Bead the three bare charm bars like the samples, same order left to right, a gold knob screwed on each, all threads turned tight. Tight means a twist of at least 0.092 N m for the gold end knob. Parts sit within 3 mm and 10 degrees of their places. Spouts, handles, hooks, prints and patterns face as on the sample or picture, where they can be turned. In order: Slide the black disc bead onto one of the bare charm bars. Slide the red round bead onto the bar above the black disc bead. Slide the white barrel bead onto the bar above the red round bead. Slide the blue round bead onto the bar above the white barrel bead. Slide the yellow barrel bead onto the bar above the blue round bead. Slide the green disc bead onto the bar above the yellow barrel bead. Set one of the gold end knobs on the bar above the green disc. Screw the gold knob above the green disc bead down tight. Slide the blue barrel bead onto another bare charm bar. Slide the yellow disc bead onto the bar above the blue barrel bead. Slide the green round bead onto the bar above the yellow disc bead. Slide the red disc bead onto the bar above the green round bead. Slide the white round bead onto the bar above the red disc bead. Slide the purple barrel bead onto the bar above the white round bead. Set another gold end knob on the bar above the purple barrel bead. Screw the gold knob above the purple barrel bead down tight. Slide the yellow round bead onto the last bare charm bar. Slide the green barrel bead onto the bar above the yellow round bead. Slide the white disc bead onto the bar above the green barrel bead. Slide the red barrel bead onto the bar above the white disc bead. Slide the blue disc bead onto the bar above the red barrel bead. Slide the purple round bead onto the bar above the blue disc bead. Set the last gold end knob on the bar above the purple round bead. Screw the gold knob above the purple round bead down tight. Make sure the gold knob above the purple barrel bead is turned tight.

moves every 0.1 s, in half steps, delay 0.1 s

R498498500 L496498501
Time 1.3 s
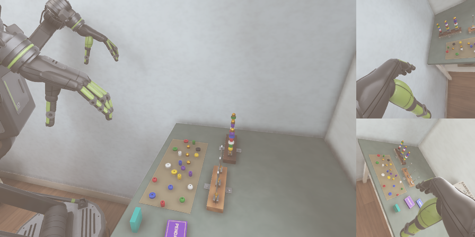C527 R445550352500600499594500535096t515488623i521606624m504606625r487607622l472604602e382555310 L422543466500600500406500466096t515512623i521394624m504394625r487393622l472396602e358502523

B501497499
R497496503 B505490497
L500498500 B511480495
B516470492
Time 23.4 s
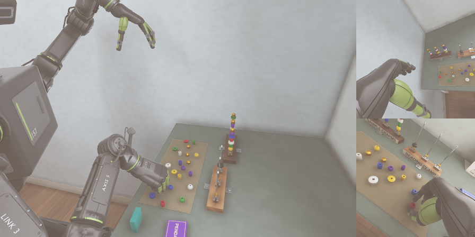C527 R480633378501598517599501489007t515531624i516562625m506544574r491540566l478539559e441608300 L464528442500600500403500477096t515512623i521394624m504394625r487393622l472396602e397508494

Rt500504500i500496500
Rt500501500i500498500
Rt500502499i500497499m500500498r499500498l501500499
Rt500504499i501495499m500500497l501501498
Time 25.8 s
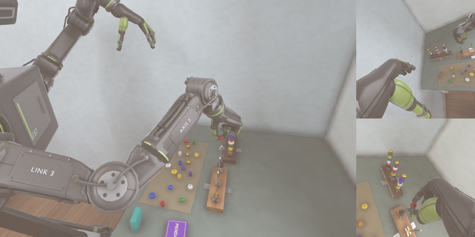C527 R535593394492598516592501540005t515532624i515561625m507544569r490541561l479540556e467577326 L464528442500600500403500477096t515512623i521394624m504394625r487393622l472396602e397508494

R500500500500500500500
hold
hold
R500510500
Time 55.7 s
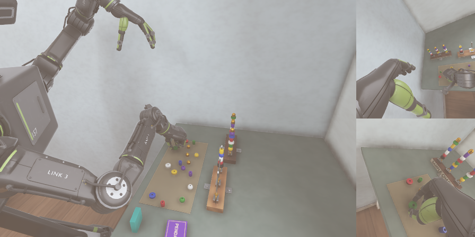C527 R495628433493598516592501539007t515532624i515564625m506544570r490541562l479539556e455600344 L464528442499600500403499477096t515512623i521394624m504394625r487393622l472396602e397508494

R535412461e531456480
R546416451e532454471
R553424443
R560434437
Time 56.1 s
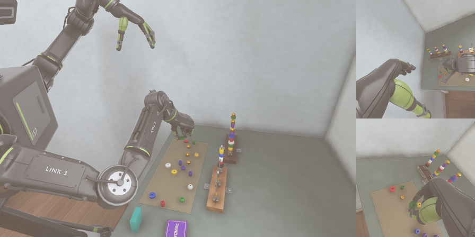C527 R504610424493598516592500539007t515532624i515564625m506544570r490541562l479539556e462591339 L464528442500600500403500477096t515512623i521394624m504394625r487393622l472396602e397508494

R563438436
R564444433
R566450430
R569458429
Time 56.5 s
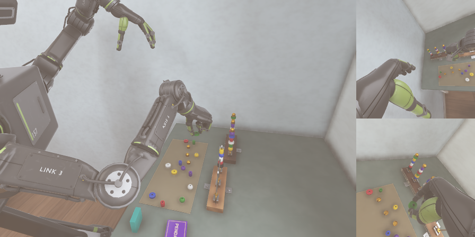C527 R519598409492598516592501540007t515532624i515564625m506544570r490541562l479539556e465583332 L464528442500600500403500477096t515512623i521394624m504394625r487393622l472396602e397508494

R569464429
R561474436
R550482447
R534490466
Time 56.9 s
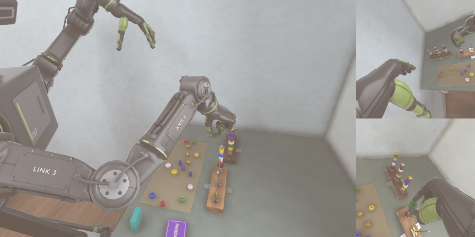C527 R533593396492598516592501540007t515532624i515564625m506544570r490541562l479539556e467577327 L464528442500600500403500477096t515512623i521394624m504394625r487393622l472396602e397508494

R518496480
R505498492
hold
hold
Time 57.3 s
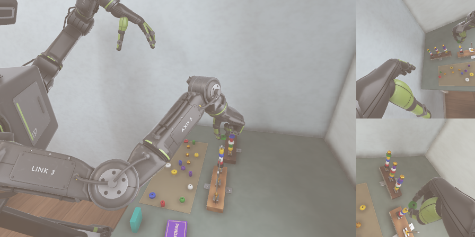C527 R535592393493598516592500540007t515532624i515564625m506544570r490541562l479539556e468576327 L464528442500600500403500477096t515512623i521394624m504394625r487393622l472396602e397508494

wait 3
R496498501
hold
hold
R497498499
hold
R497502499
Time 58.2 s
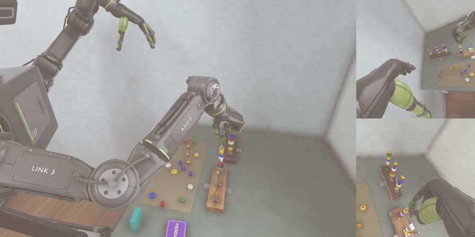C527 R535592394493598516592500540007t515532624i515564625m506544570r490541562l479539556e467576327 L464528442500600500403500477096t515512623i521394624m504394625r487393622l472396602e397508494

R497516499
R497530499
R497530499
R499522498
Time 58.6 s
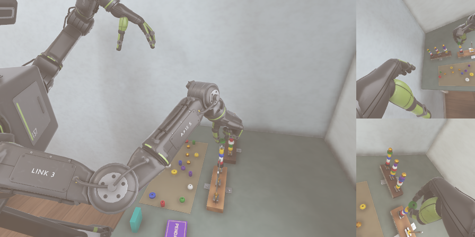C527 R535598394493598516592500540007t515532624i515564625m506544570r490541562l479539556e467579326 L464528442500600500403500477096t515512623i521394624m504394625r487393622l472396602e397508494

R497516499
R497514499
R497516499
R497518499t499503499i500497499
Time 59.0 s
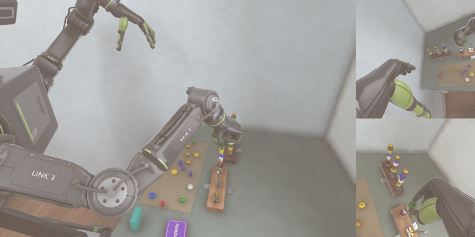C527 R535602394493598516592500540007t515532624i515564625m506544570r490541562l479539556e466581326 L464528442500600500403500477096t515512623i521394624m504394625r487393622l472396602e397508494

R498512501t500501500i500499500
Rt500499500i500501500
Rt501497500i500503500
Ri500503500
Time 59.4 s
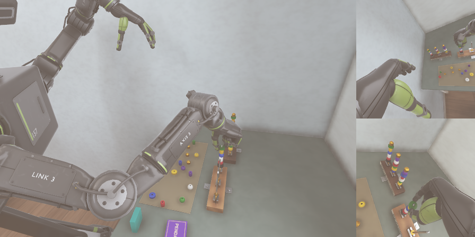C527 R535603394493598516592500540009t515530624i515565625m506544570r490541562l479539556e465582326 L464528442500600500403500477096t515512623i521394624m504394625r487393622l472396602e397508494

Rt500498500
Rt500497500m500500502r500500502l500500501
Rl500500502
Rm500500502r500500502
Rm500500502r500500502l500500502
Rm500500502
R497492499500498500500m500500502l501500501
R493472503500494500500
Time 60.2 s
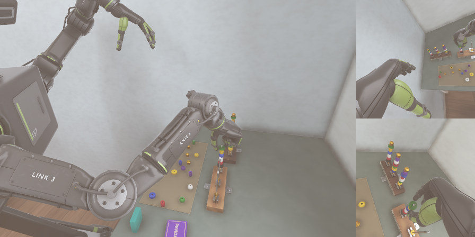C527 R535603394493598516592500540014t515527624i515568625m506543573r490541565l478539559e466582326 L464528442500600500403500477096t515512623i521394624m504394625r487393622l472396602e397508494

R482454509499488498500t500501500i500499500r500500501e508474499
R463466520497478497500t500504499i500497499m500500499r500500499l500500499
R449490530496470495500t500503500i500497500m500500501r500500501l500499500
R447512531496466495500t500503499i500497499m500500499r500500499l500500499
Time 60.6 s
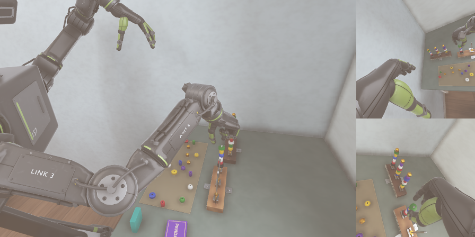C527 R530597397493599514586499551011t515529624i515566625m506543573r490541565l479539559e466580325 L464528442500600500403500477096t515512623i521394624m504394625r487393622l472396602e397507494

R452518527496466495500i500498500m500500498r500500498l500500499
R458522524496466495500t500501500i500499500m500500501r500499500l501500500
R462526523496464495500t500501500i500499500m500500499r500500499l501500500
R464526522497464497500m500500499r500500499l500500499
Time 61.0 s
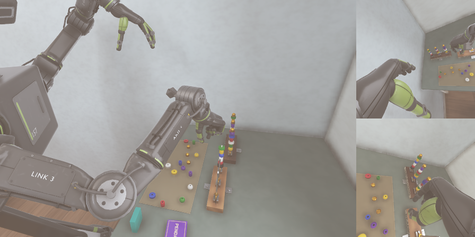C527 R520602403494599508570498571008t515531624i516564625m506543573r490540565l479539559e465584325 L464528442500600500403500477096t515512623i521394624m504394625r487393622l472396602e397508494

R465528520497466497500m500500501r500500501l500500501
R467532519496466495500i500499500m500501500r500501500l500500499
R468536518498466494500i500499500m500500499r500501499
R470542518498466494500m500500497r500501498l500501498
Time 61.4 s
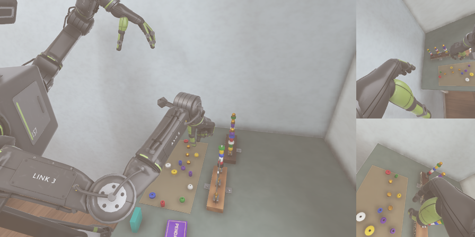C527 R513609408496600504549499587007t515531624i516563625m506544573r490541565l479539558e463587327 L464528442500600500403500477096t515512623i521394624m504394625r487393622l472396602e397508494

R471546515496466495500m500500502r500499502l500500502
R477552513496468495500t500498501i499502501m500500502r500500502l500500502
R481554512497472497500r500500502
R487542505497480499500m500500501r500500501
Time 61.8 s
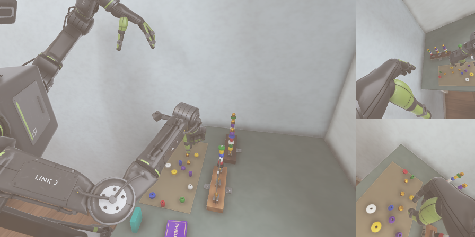C527 R508620411499600501526500597009t515530624i515564625m506543573r490541565l478539559e462591329 L464528442500600500403500477096t515512623i521394624m504394625r487393622l472396602e397508494

R494526500499490498500
R497510499
R499502498500498500500
R499498498
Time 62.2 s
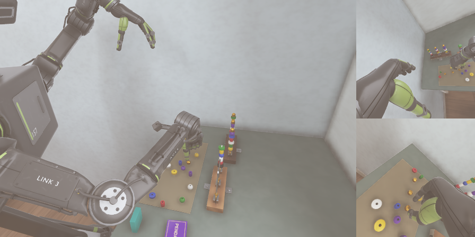C527 R507625411500600500519500598010t515529625i515565626m506543574r490540566l478539559e461592329 L464528442500600500403500477096t515512623i521394624m504394625r487393622l472396602e397507494

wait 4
R499496498
hold
hold
hold
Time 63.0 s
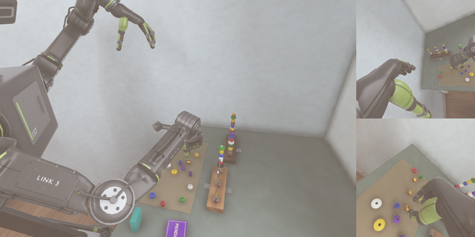C527 R507625411499600500518500598010t515529625i515565626m506543574r490540566l478539559e461592329 L464528442500600500403500477096t515512623i521394624m504394625r487393622l472396602e397508494

R499512498
R500528496
R499532496
R499528498t500506500i501493500
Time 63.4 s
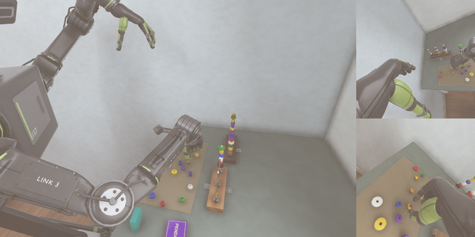C527 R507630411499600500518501598010t515529625i515565626m506543574r490540566l478539559e460594329 L464528442500600500403500477096t515512623i521394624m504394625r487393622l472396602e397508494

R498518501
R497508499t500506500i501493500
Rt500502499i500496499
Rt501504498i501494498m500500498r500500498l501500499
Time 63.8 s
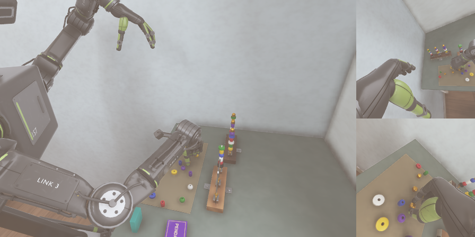C527 R507633411499600500518500598004t515533625i516560627m506543574r490540566l478539559e459595330 L464528442500600500403500477096t515512623i521394624m504394625r487393622l472396602e397508494

R499500498m500500497r500500497l501500498
Ri501496499l501500497
Rm500500497r500500497
hold
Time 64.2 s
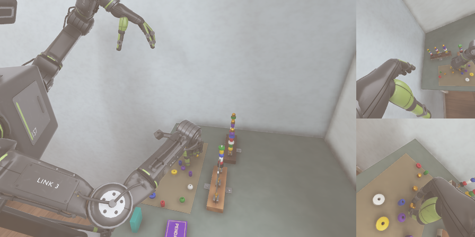C527 R507633411499600500518500598004t515532624i516559626m507544571r490540563l479539557e459595330 L464528442500600500403500477096t515512623i521394624m504394625r487393622l472396602e397508494

R499494498
R501472497500504500500
R505444496502510499500
R513424489501520497500
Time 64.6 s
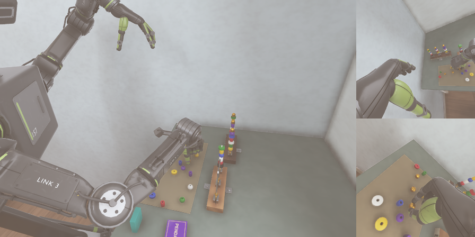C527 R508627411499600500521500598004t515532624i516559626m507544570r490540562l479539556e460593329 L464528442500600500403500477096t515512623i521394624m504394625r487393622l472396602e397508494

R523414483500528500500
R532418477500532500500
R538428475500534500500
R541438472500534500500
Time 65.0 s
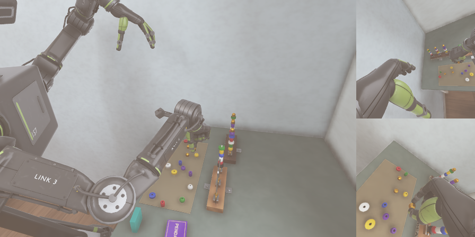C527 R515610406500600500543500590004t515532624i516559626m507544569r490540562l479539556e464586327 L464528442500600500403500477096t515512623i521394624m504394625r487393622l472396602e397507494

R544440470500534500500
R551444466500534500500
R556448462500532500500
R556458462500526500500
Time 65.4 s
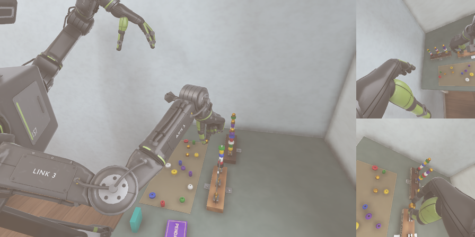C527 R526599399499600500565500576004t515532624i516560626m507544569r490540562l479539556e467579327 L464528442500600500403500477096t515512623i521394624m504394625r487393622l472396602e397508494

R549470466500520500500
R536482476499512498500
R520492486499506498500
hold
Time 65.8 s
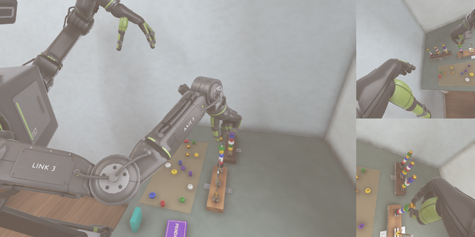C527 R535595394499600500572500569004t515532624i516560626m507544569r490540562l479539556e468574328 L464528442500600500403500477096t515512623i521394624m504394625r487393622l472396602e397507494

R499498498
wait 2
R499500498
R500502500501500497500
R498504501e499500492
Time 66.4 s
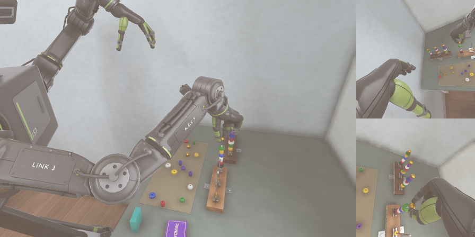C527 R535595394500600500572500569004t515532624i516559626m507544569r490540562l479539556e468575328 L464528442500600500403500477096t515512623i521394624m504394625r487393622l472396602e397507494

R497506499
R499506498
R500506500
R500506500
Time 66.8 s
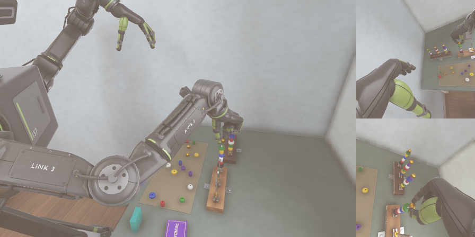C527 R535597394501600501572499569004t515532624i516560626m507544569r490540562l479539556e468575327 L464528442500600500403500477096t515512623i521394624m504394625r487393622l472396602e397508494

R497508499
R497508499
R499508498
R499508498
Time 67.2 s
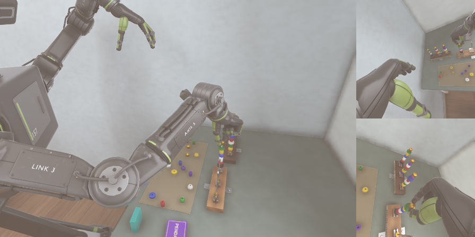C527 R535599394501600501572499569004t515532624i516560626m507544569r490540562l479539556e468576327 L464528442500600500403500477096t515512623i521394624m504394625r487393622l472396602e397508494

R497508499
R497506499499500498500
hold
R497498499
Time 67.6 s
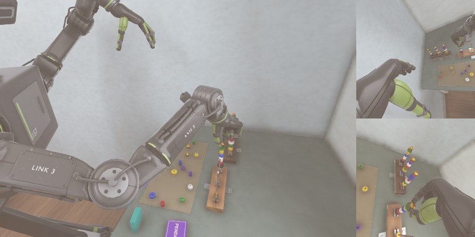C527 R535600394501600501572499569004t515532624i516559626m507544569r490540562l479539556e467577326 L463528442500600500403500477096t515512623i521394624m504394625r487393622l472396602e397508494

hold
hold
hold
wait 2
Rm500500501r500500501
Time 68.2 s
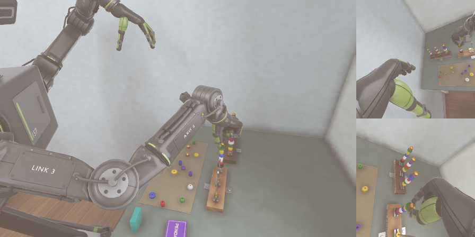C527 R535600394501600501572499569004t515532624i516560626m507544570r490540562l479539556e467577327 L464528442500600500403500477096t515512623i521394624m504394625r487393622l472396602e397508494

Rt500498500i500502500m500500502r500500502l500500501
Rt500495500i500505500m500500503r500500503l500500502
Rt497496500i503504500m500500503l500500503
Rt492499500i507501500r500500502
Rt489504500i511497500m500501502r500500502l500500502
Rt489506500i510494500m500501502r500500502
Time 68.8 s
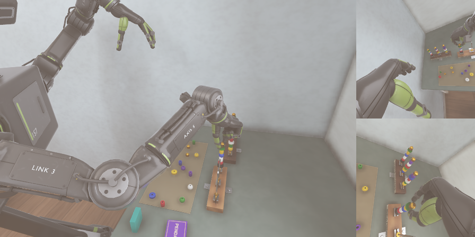C527 R535600394501600500572499569010t510529624i521563626m507544573r490540565l479539559e467577326 L464528442500600500403500477096t515512623i521394624m504394625r487393622l472396602e397508494

Rt494507500i505494500r500500502l501500502
Rt500506500i499494500m500500502
Rt504507500i496493499
Rt505506500i496494499r500500501
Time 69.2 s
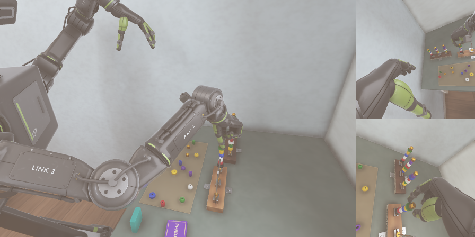C527 R535600394501600500572499569000t503536624i527556626m507544576r490540568l479539561e467577326 L464528442500600500403500477096t515512623i521394624m504394625r487393622l472396602e397508494

Rt505503500i498497499
Rt505501499i497498499
Rt506501499i497498499l500500501
Rt507501499i496498499m500500501
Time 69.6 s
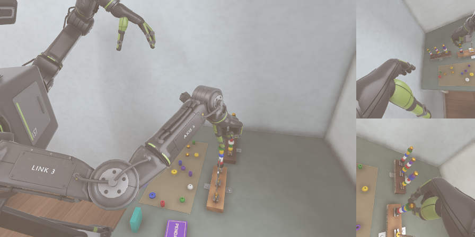C527 R535600394501600500572499569000t505537624i525556627m507544576r490540568l479539561e467577326 L464528442500600500403500477096t515512623i521394624m504394625r487393622l472396602e397508494

Rt507501499i495498498
Rt508502499i495498498
Rt508503499i495497498
Rt507504499i496496499
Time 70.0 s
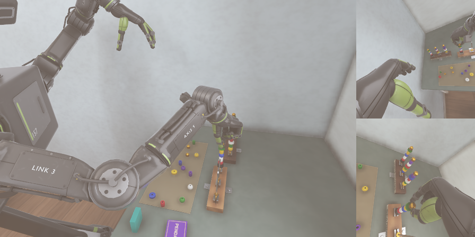C527 R535601394501600500572499569003t511533624i519559626m507544577r490540569l479539562e467577326 L464528442500600500403500477096t515512623i521394624m504394625r487393622l472396602e397508494

Rt506504499
Rt504498500i499502500r500500501
Rt503495500i500505500
Rt500495500i501504500
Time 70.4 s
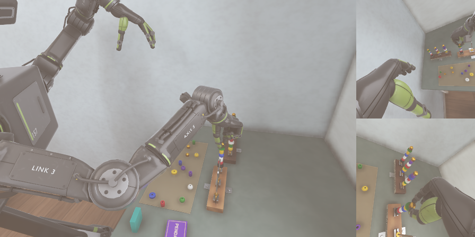C527 R535600394501600501572499569006t516531624i515561626m507544577r490540569l479539562e467577326 L464528442500600500403500477096t515512623i521394624m504394625r487393622l472396602e397508494

Rt494498500i505502500
Rt489502500i510498500
Rt487506500i512495500
Rt491507500i508493500
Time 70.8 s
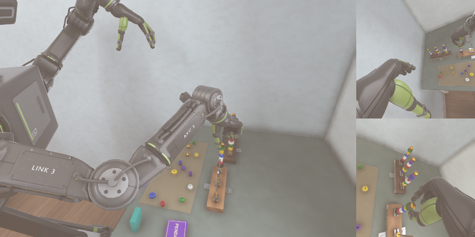C527 R535600394501600501572499569009t508529624i523563626m507544577r490540569l479539562e467577326 L464528442500600500403500477096t515512623i521394624m504394625r487393622l472396602e397508494

Rt497507499i502493499
Rt503507500i497493499
Rt506506500i496494499
Rt505503500i497497499
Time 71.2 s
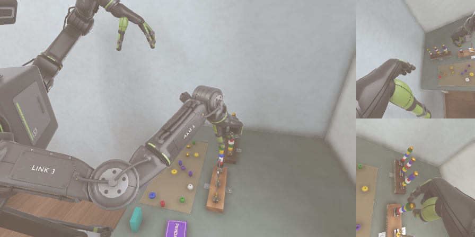C527 R535600394501600500572499569000t504537624i527554626m507544577r490540569l479539562e467577327 L464528442500600500403500477096t515512623i521394624m504394625r487393622l472396602e397508494

Rt505502499i497498499
Rt505501499i497498499
Rt506501499i496499499
Rt507501500i495499499
